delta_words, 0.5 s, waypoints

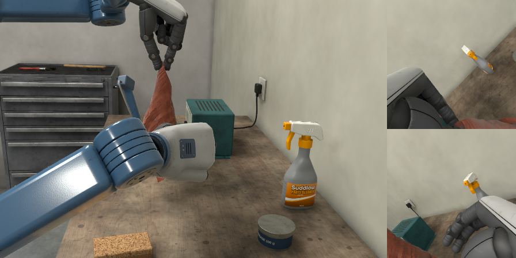R -33 275 778, -26 37 89, 96 1 28, 32, tips 21 40 176, 34 94 178, 9 94 178, -14 57 94, -30 55 85. L -70 125 936, -2 97 23, -99 1 -11, 0, tips 21 -56 177, 23 -75 179, 9 -64 89, -14 -61 80, -31 -59 72. Camera 469, 1 30 95, 100 -4 0

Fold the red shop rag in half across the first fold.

R right 0 open 1t500500500i500500500m500500500r500501499l500500500 L right 0 tipaway 20 tipleft 2t501482494i503519493m500500500r500500500l501500500
